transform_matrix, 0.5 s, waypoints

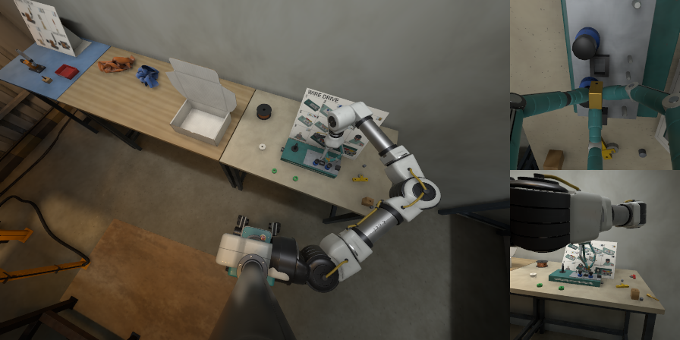R 558 -307 110, -14 -22 -96, 77 -64 3, 12, tips 0 -11 199, 12 7 199, -11 6 198. Base. Camera 106 -9 955, 35 9 -93, 21 -98 -1
matrix: 0.626 0.767 -0.143 0.558 0.735 -0.641 -0.222 -0.307 -0.261 0.034 -0.965 0.110; gripper: 0.012; thumb: 0.000 -0.011 0.199; index: 0.012 0.007 0.199; middle: -0.011 0.006 0.198
base: 0.000 0.000 0.000

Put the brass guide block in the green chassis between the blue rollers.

matrix: 0.623 0.770 -0.136 0.558 0.741 -0.637 -0.212 -0.300 -0.250 0.032 -0.968 0.100; gripper: 0.001; thumb: 0.000 0.001 0.195; index: -0.001 -0.005 0.193; middle: -0.001 -0.002 0.194
